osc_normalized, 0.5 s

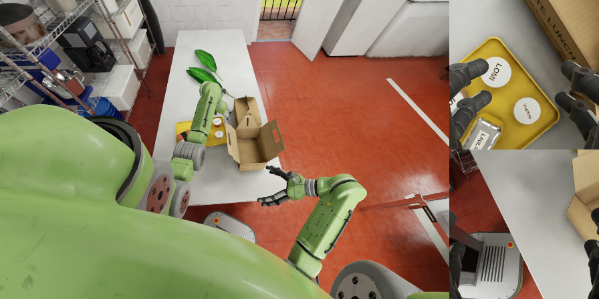R 322 -54 229, -10 77 -64, 99 7 -7, 126, tips 18 -74 147, 18 74 147, -18 74 147, -18 -74 147. L 655 306 159, 40 -4 -91, -8 -100 1, 70, tips 18 43 147, 18 -43 147, -18 -43 147, -18 42 147. Base. Camera 93 28 836, 44 21 -87, 43 -90 0

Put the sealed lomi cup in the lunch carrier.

[0.000, 0.002, 0.000, 0.000, 0.000, 0.000, -1.00, 0.000, 0.000, 0.000, 0.000, 0.000, 0.000, 0.000, 0.000, 0.000, 0.000, 0.000, 0.000, -0.001, 0.258, -0.239, 0.005, -0.001, 0.107, -0.08, 0.000, 0.006, 0.000, 0.000, -0.013, 0.000, 0.000, -0.013, 0.000, 0.000, 0.019, -0.003, 0.000, 0.000, 0.000]
